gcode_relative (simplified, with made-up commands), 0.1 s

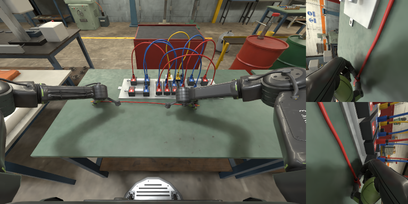R 530 -254 2, -13 -64 -76, 99 -8 -10, 3, tips 18 34 106, 18 59 107, 7 44 66, -10 40 59, -21 40 53. L 559 358 2, -8 65 -76, -100 -1 10, 3, tips 18 -33 106, 18 -58 107, 6 -44 65, -10 -40 58, -21 -40 52. Base. Head 0 49. Camera 101 1 528, 66 0 -75, 0 -100 0

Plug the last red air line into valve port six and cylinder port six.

T1 G91 G1 X0.2 Y0.2 Z1.4 A0.3 B-0.2 C0.2 S0.1
T1 M100 (thumb) 0.4 2.8 -1.9
T1 M100 (index) 0.6 -2.1 -1.3
T2 G91 G1 X0.0 Y-0.7 Z1.5 A-0.3 B-0.1 C0.0 S0.0
T2 M100 (thumb) -0.3 -2.1 -2.4
T2 M100 (index) 0.5 2.2 -1.7
T2 M100 (middle) 0.0 -0.5 -1.0
